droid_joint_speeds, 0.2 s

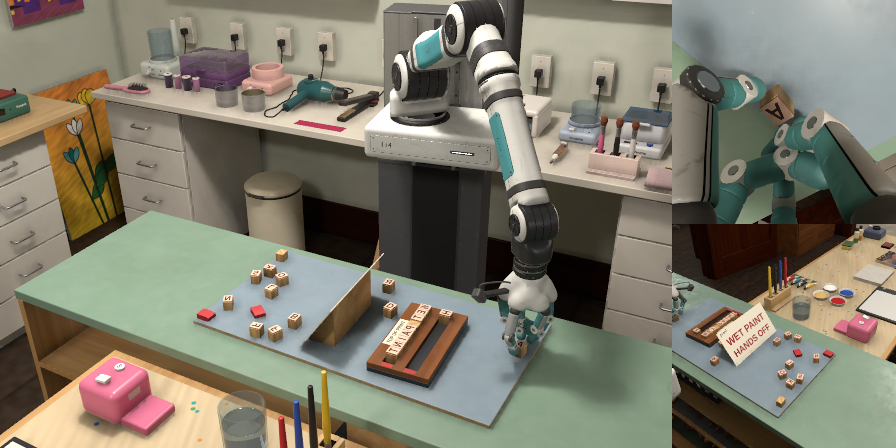R joints -36 53 85 0 42 -128, 552 353 40, -1 0 -100, -96 29 0, 30, tips 0 -37 146, -14 4 119, 10 13 147, -10 13 147, 20 7 92. Torso joints 723. Base. Camera 1795 496 927, -82 -34 -46, -37 93 -4

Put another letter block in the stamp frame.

[0.00, 0.03, -0.02, 0.00, -0.01, 0.00, 0.81, 0.000, 0.000, 0.000, 0.000, 0.000, 0.000, 0.000, 0.000, 0.000, 0.000, 0.000, 0.000, 0.000, 0.000, 0.000, 0.000, 0.000, 0.000, 0.00]
